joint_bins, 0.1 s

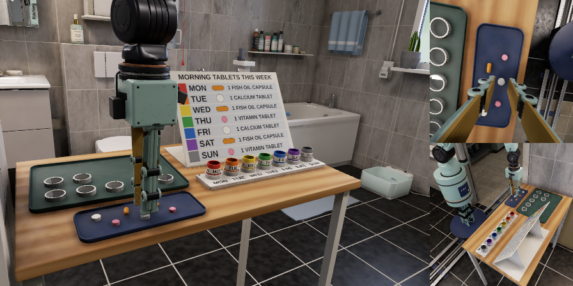R joints -16 41 127 0 12 -74, 608 169 50, 0 0 -100, -100 0 0, 31. Torso joints 151. Camera 52 356 356, 81 -50 -30, -51 -86 6

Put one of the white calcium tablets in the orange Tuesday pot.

128 130 128 128 127 128 45 128
